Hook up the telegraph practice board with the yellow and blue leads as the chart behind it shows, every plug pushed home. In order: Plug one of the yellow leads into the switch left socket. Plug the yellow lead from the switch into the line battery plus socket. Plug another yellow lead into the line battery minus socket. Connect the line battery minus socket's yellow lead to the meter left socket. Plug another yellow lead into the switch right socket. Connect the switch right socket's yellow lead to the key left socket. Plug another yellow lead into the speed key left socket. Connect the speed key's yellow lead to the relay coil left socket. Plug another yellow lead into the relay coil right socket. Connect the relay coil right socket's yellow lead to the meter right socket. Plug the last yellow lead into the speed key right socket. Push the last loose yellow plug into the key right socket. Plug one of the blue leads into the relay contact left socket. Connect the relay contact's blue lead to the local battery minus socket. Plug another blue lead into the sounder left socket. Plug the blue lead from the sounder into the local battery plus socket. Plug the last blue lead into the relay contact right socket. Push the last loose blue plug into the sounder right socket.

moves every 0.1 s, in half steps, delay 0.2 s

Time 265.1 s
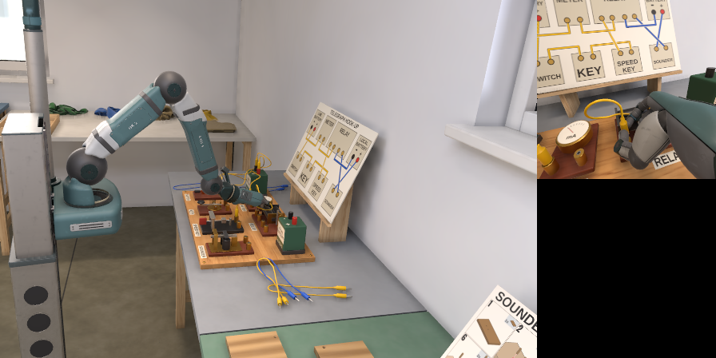C519 R504673662526567570595494471002t519535606i518558608m507546562e431561617

hold
R499502498t500509495i501493497
hold
R500504500t501510494i502492496
R500506500t501512493i502490494
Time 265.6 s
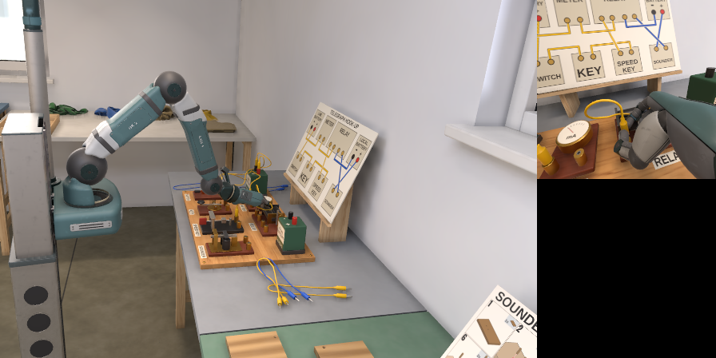C519 R504673662526567570595494471002t519535606i518558608m507545563e431561617

R500508500t501514492i503488493
R500510500t501516491i503486492
R503510501t501517489i500485490
R503510501t502519488i499484489
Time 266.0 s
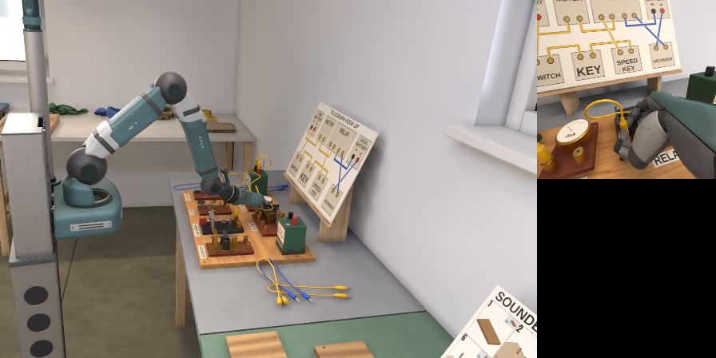C519 R504674662526567570595494471001t519535606i521557608m507545563e432562617

hold
hold
R502502499t501515492i502487492
R502500499t500505498i500495498
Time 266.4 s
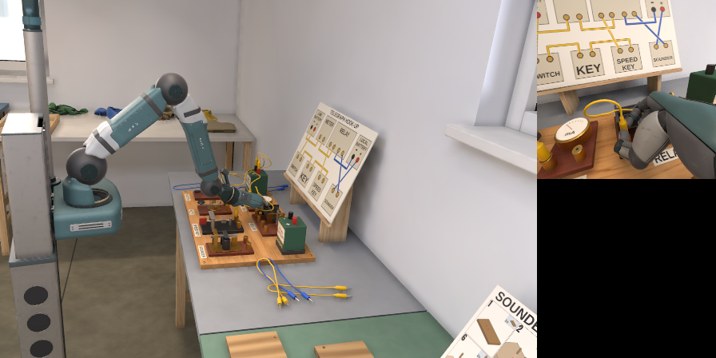C519 R504675662526567570595494471001t519535606i519558608m507545563e432563617

Rt500499500i500501500
R501498502502500499500t500496501i499503500
R501494502506502499500t500494501i500505500
R500488500511506499500t500496500i500504500
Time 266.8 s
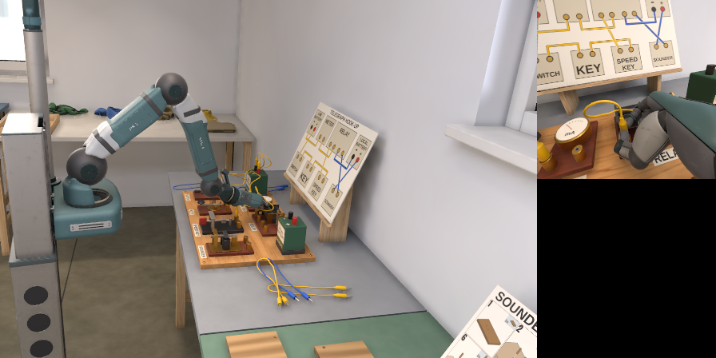C519 R504675662526567570595494471002t519535606i519558609m507545563e432562617

R500484500513506500500t500499499i500504499m500499503
R500482500511506499500i499502499m500499507
R500484500511504499500t499500500m500498507
R500484500512506500500t499500500m500500506
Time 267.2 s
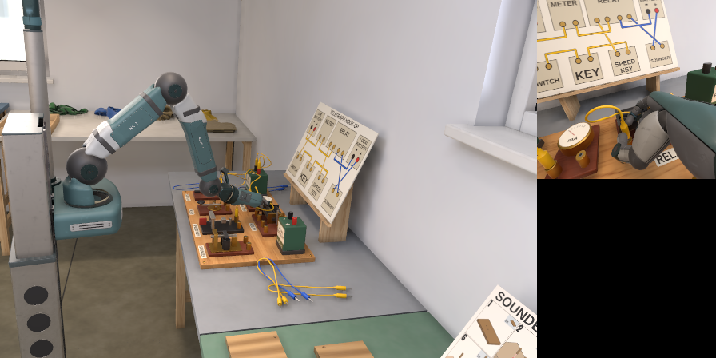C519 R504672663528562573594496467009t519530606i519563608m507544563e432562617

R500486500513506500500m500500505
R500486500512504500500
R501492502507502501500
Ri500499500
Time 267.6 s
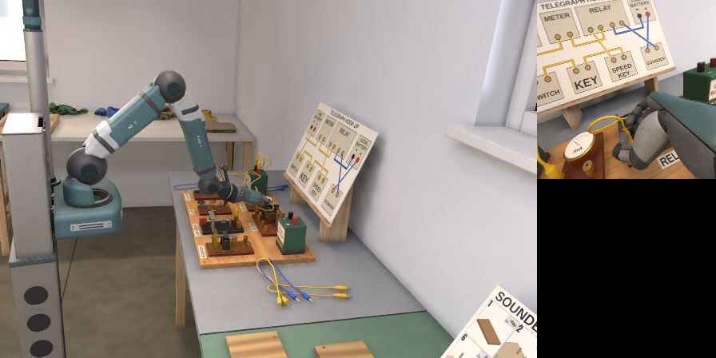C519 R504668663531555577593499463008t518530606i518564608m507543572e431561616

R500500500
hold
Rt500505500i501495500
hold
Ri501495500
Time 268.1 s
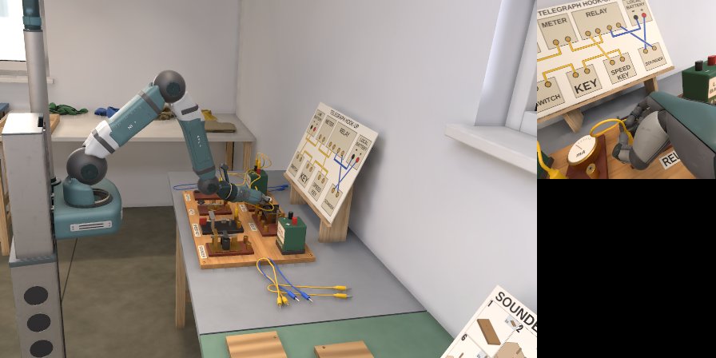C519 R504667663532553579593500462008t518530606i518563608m507543574e431561616

Ri500495500
Rt500501500i500495500
Rt500502500i500495500
Rt500502500i501495500
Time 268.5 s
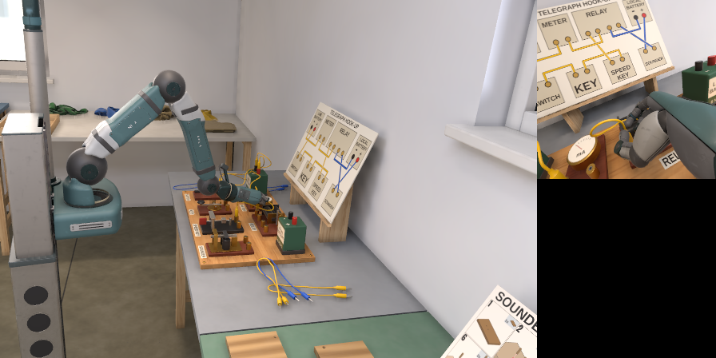C519 R504667663532553579593500462000t518535606i519557608m507543574e431561616

Rt500503500i501495499
Rt500503498i501496497
Rt502514492i503487491m500500498
Rt503522485i505479483m500500497
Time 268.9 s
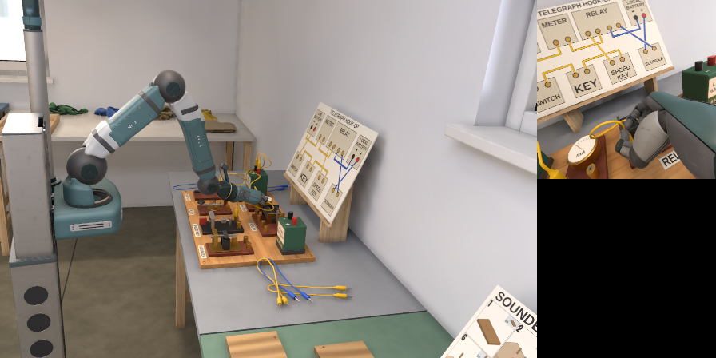C519 R504667663532553579593500462000t518537607i519553609m507543574e431561616

Rt504524482i506477481m500500497
Rt503520486i505481485m500500497
Rt502517490i504484489m500500497
R499502498500500500500t501513493i503488492m500500497
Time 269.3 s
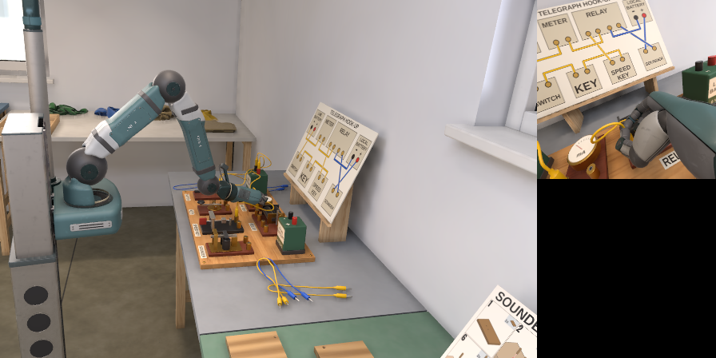C519 R504667663532553579593500462000t518539605i519551607m507543571e431561616

R501506497t501511494i503489493m500500497
R501510497t501514492i503486491m500500497
R499516498t502517490i504484489m500500497
R500518500t502519488i504482486
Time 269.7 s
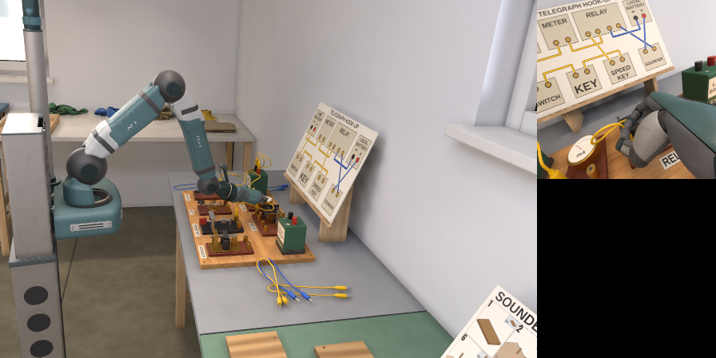C519 R504667663532553579593500462000t518539606i519551608m507543567e431561616

R500522500t503521486i505481484m500501498
R497524499t503523484i505479482
R497524499t503523484
R497524499m500501499
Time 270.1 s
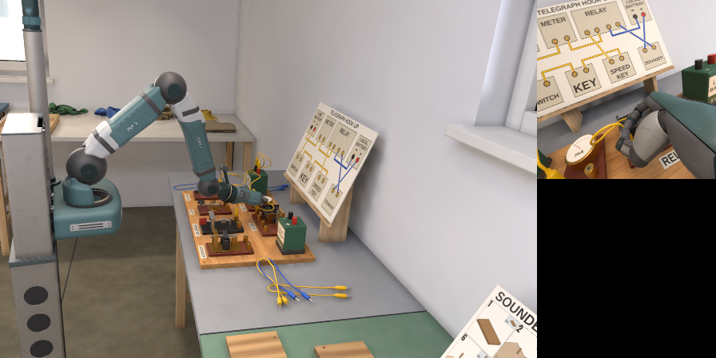C519 R505669663532553579593500462000t518539605i519551607m507544564e432562617

hold
hold
R496516497
R496508497
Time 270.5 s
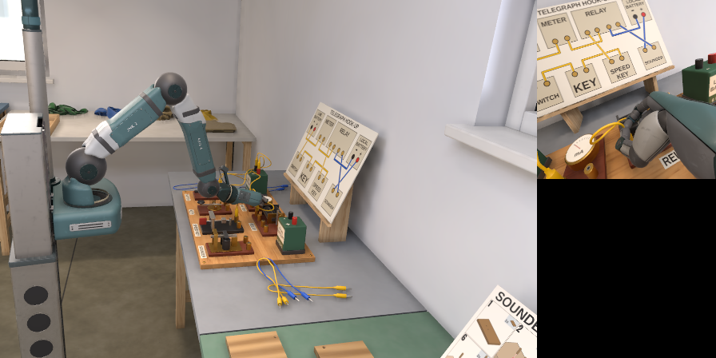C519 R505669663533552579593499462000t519539605i520551607m507545563e432562617

R497502499
R497496499
hold
R499496498
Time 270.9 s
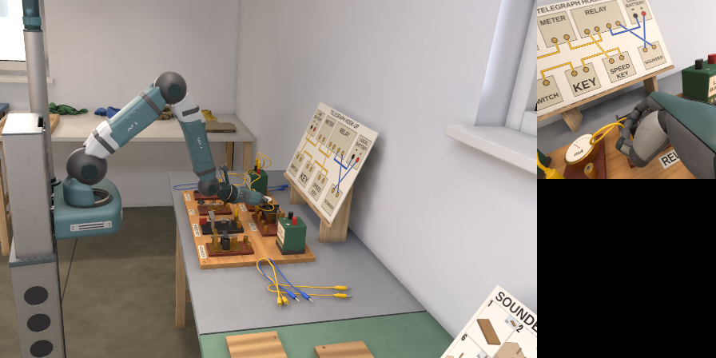C519 R505669663532553578593500462000t518539606i520551607m507545562e431562617

Rt503522485i505479483
Rt503522484i505479482
R499496498t502519487i504481485
Rt502516490i504484489m500501498
Rt501512493i503488492
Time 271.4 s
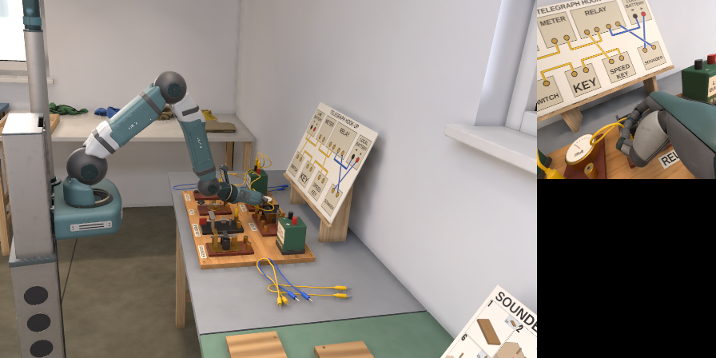C519 R504668663532553579593500462000t518540606i519551608m507545562e431561617

Rt501512493m499500500
R499496498
R499494498
Ri503488491m500500501
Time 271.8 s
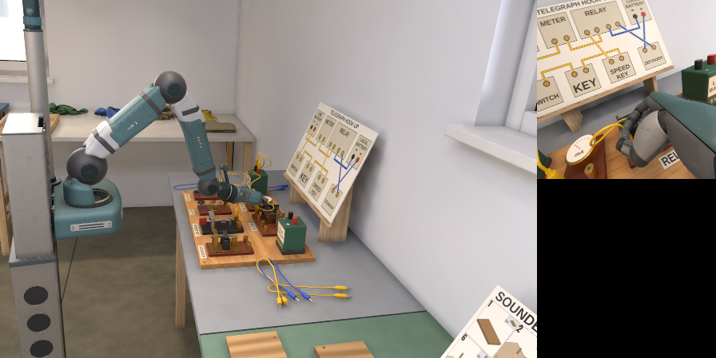C519 R505668663532553579593500462000t518539607i519551608m507546561e431561617

hold
hold
Rt501510493i502490492m500499501
Rt501502498i501499496m500500502
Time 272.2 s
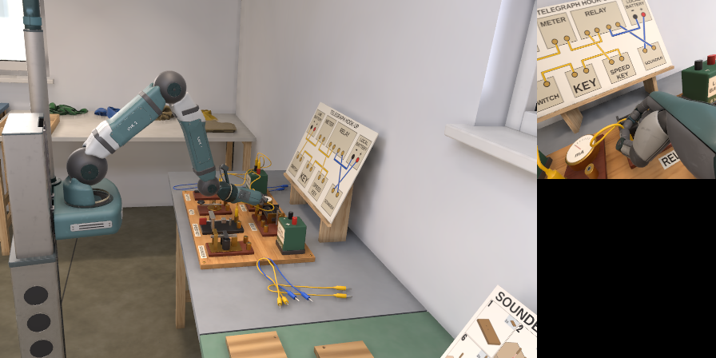C519 R505668663532553579593500462000t518539607i519551609m506545562e431561616

Rt500493499i499510498m500497507
Rt500490501i498513499m500500508
Rt500489502i498513501m500500506
Rt500495500i499506501m500500505
